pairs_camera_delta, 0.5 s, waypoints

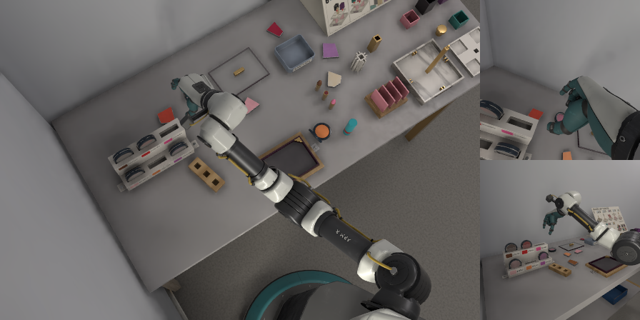R -158 -163 1416, -37 21 90, -46 -89 2, 46, tips 15 5 125, 15 88 126, 6 43 74, -10 40 66, -22 39 59. Base. Camera 1485, 3 -28 -96

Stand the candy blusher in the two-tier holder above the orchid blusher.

position x=+37 y=-37 z=+93 rotation rx=-14.0 ry=-7.6 rz=+30.0 grip=-1 thumb thumb_x=+0 thumb_y=+1 thumb_z=+0 index index_x=+0 index_y=+0 index_z=+0 middle middle_x=+0 middle_y=+0 middle_z=-1 little little_x=+0 little_y=+0 little_z=+0
